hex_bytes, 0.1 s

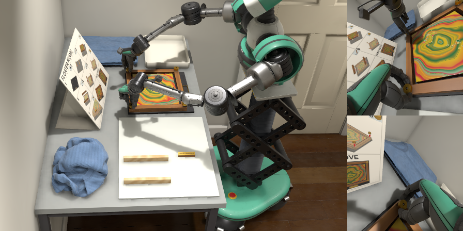R -142 1250 1897, 0 100 0, -52 0 85, 21, tips 14 28 124, 24 62 126, 7 65 126, -9 40 57, -22 41 52. L -104 1252 1606, 1 100 0, 49 -1 -87, 21, tips 15 -28 124, 24 -64 126, 5 -63 125, -10 -40 59, -22 -40 53. Base. Camera 1300, 4 63 78, 100 -7 0

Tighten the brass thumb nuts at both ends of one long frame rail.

7FE8048007FC7FC5E4BA57FC7EE80180081C80280081E8018008008008008008008047FC7FF80580D5E6BC37FF8178007FA7E78028007E680180380980D800800800800800800
